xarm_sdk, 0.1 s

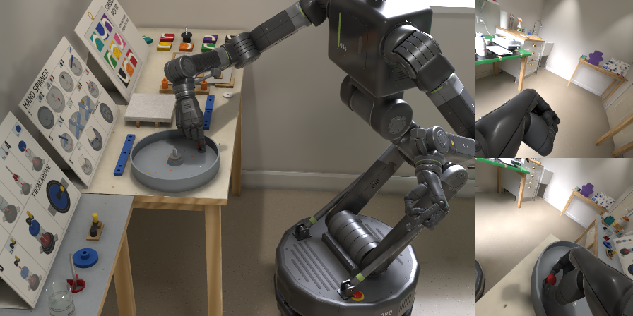R 532 -54 52, -16 9 -98, 31 95 4, 8, tips 17 30 125, 17 61 126, 7 45 63, -10 43 56, -22 42 50. L 290 608 164, 80 19 -57, 23 -97 0, 0, tips 21 -44 81, 17 -48 124, 6 -44 74, -10 -41 66, -22 -39 60. Base. Camera 1117 1516 1162, -33 -75 -57, -91 41 0
right.set_servo_cartesian([532.0, -54.1, 51.5, 177.7, -10.5, 162.5])
right.set_gripper_position(70)
right.move_thumb(17.0, 30.1, 124.5)
right.move_index(16.6, 60.6, 125.8)
right.move_middle(6.7, 45.4, 62.9)
right.move_ring(-9.8, 43.4, 55.5)
right.move_little(-22.1, 42.1, 50.4)
left.set_servo_cartesian([289.6, 607.9, 164.4, 179.7, -55.3, 13.8])
left.set_gripper_position(0)
left.move_thumb(21.0, -44.5, 80.6)
left.move_index(17.2, -47.7, 124.5)
left.move_middle(6.1, -43.6, 74.3)
left.move_ring(-9.6, -40.6, 66.3)
left.move_little(-22.2, -38.8, 59.8)
base.move(0.0, 0.0, 0.0)

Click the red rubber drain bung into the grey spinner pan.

right.set_servo_cartesian([532.6, -54.5, 52.0, 177.7, -10.5, 162.6])
right.set_gripper_position(0)
right.move_thumb(19.0, 49.2, 118.5)
right.move_index(18.9, 42.5, 118.8)
right.move_middle(6.6, 45.1, 62.2)
right.move_ring(-10.2, 43.1, 55.8)
right.move_little(-21.8, 42.1, 50.3)
left.set_servo_cartesian([289.6, 608.1, 164.1, 179.8, -55.3, 13.7])
left.move_thumb(20.6, -44.4, 80.5)
left.move_index(16.6, -47.6, 124.4)
left.move_middle(6.0, -43.9, 74.4)
left.move_ring(-9.7, -40.0, 66.7)
left.move_little(-22.3, -38.6, 59.5)
